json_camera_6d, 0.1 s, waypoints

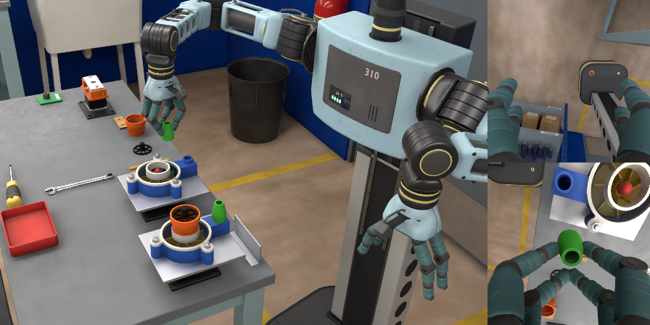R -196 -91 1377, -4 84 55, -73 35 -59, 20, tips 19 -16 129, 19 20 131, -19 5 130, -19 -4 131. L 261 167 930, -3 84 54, -64 -43 64, 112, tips 19 66 131, 19 -66 131, -19 -66 131, -19 66 131. Base. Camera 1682, 3 -84 -54
{"right": {"position": [-0.196, -0.091, 1.377], "rotation": [0.681, 0.426, -0.596, -0.731, 0.347, -0.587], "gripper": 0.020, "thumb": [0.019, -0.016, 0.129], "index": [0.019, 0.020, 0.131], "middle": [-0.019, 0.005, 0.130], "ring": [-0.019, -0.004, 0.131]}, "left": {"position": [0.261, 0.167, 0.930], "rotation": [-0.769, 0.329, -0.549, -0.639, -0.433, 0.635], "gripper": 0.112, "thumb": [0.019, 0.066, 0.131], "index": [0.019, -0.066, 0.131], "middle": [-0.019, -0.066, 0.131], "ring": [-0.019, 0.066, 0.131]}, "base": [0.000, 0.000, 0.000]}

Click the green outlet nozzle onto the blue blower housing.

{"right": {"position": [-0.148, -0.057, 1.345], "rotation": [0.683, 0.419, -0.598, -0.729, 0.351, -0.587], "gripper": 0.006, "thumb": [0.019, 0.011, 0.114], "index": [0.019, -0.023, 0.103], "middle": [-0.019, -0.034, 0.097], "ring": [-0.019, 0.035, 0.096]}, "left": {"position": [0.261, 0.167, 0.930], "rotation": [-0.768, 0.328, -0.549, -0.639, -0.434, 0.635], "gripper": 0.112, "thumb": [0.019, 0.066, 0.131], "index": [0.019, -0.066, 0.131], "middle": [-0.019, -0.066, 0.131], "ring": [-0.019, 0.066, 0.131]}, "base": [0.001, 0.000, 0.000]}
